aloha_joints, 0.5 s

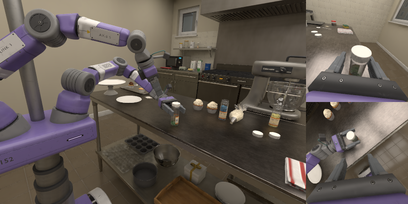R joints -76 65 -31 59 38 55 165, 305 413 212, 2 50 -87, 85 -46 -24, 64. L joints -58 -60 -109 102 28 39 54, 339 542 79, 94 -25 -22, -26 -97 -2, 66. Torso joints 250. Camera 766 -74 361, -67 68 -30, 70 71 3
[-1.004, -1.048, -1.908, 1.779, 0.494, 0.673, 0.936, 0.70, -1.325, 1.131, -0.533, 1.030, 0.661, 0.967, 2.878, 0.68, 0.250]

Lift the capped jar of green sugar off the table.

[-1.038, -1.117, -1.946, 1.743, 0.477, 0.681, 0.914, 0.70, -1.325, 1.131, -0.533, 1.030, 0.660, 0.968, 2.878, 0.68, 0.250]
